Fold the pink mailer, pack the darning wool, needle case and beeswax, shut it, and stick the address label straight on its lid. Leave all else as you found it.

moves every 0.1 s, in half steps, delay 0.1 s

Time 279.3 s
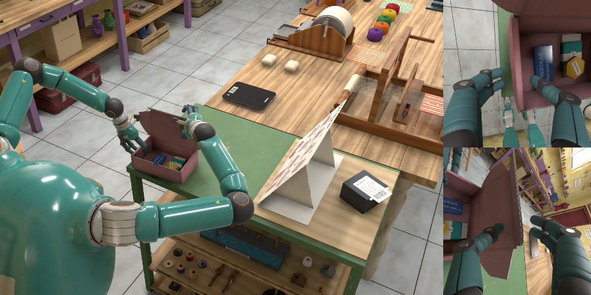C539 R475747592469542585531420551043t500469645i512529646m488529646e517735473 L428787597528595514582483446043t500531645i512471646m488471647e347693584

R523464464468500519500 L491420489500502500500e474458485
R529462459467502516500 L493412491502510501500e470456483
R531472466466502514500 L494428500504518499500
R533486478464504511500e499464510 L495452513505526498500
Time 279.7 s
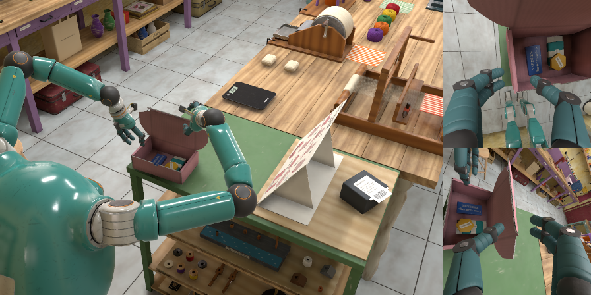C539 R481741584463558573541439568043t500469645i512529646m488529646e518727471 L427771596529595513578484440043t500531645i512471646m488471647e341686581

R536484487464504507500 L501462522508532494500
R537500490463506502500 L498480523508534496500
R538510494463506502500 L498482523508534496500
R539508499464508500500 L500478523508534496500
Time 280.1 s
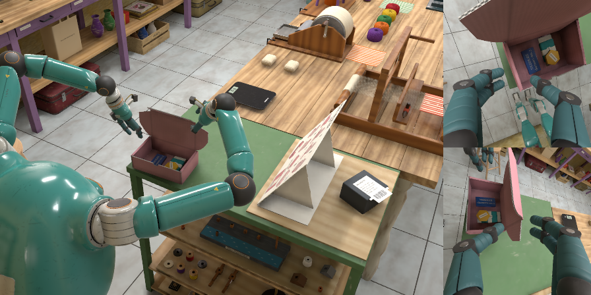C539 R489740581463573557546461580043t500469645i512529646m488529646e516720477 L427764600535593511561486422043t500531645i512471646m488471647e336687582

R538510500463508498500 L502478524510534495500
R540512501463508498500 L500480523510536495500
R536510500466506499500 L500480523508536496500
R522506499479504499500 L500480525508534496500
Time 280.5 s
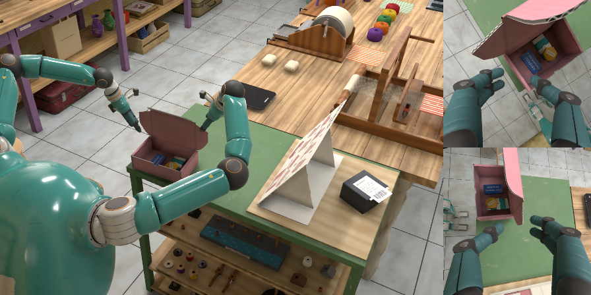C539 R497743580465587536550485585043t500469645i512529646m488529646e511714487 L427759606541591506535491407043t500531645i512471646m488471647e332690583

R508502501492502499500 L500480523510534495500
L500478523510534495500
R500500500 L502478524508534496500
L500480523508534496500
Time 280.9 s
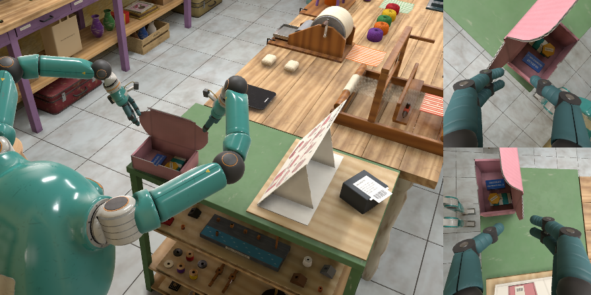C539 R498743580466587534551486585043t500469645i512529646m488529646e510714489 L427755610544590502514496401043t500531645i512471646m488471647e331693584

L500480523510536497500e504504501
L500478523510536495500e508504503
L502476524510534495500
L500482525508534496500
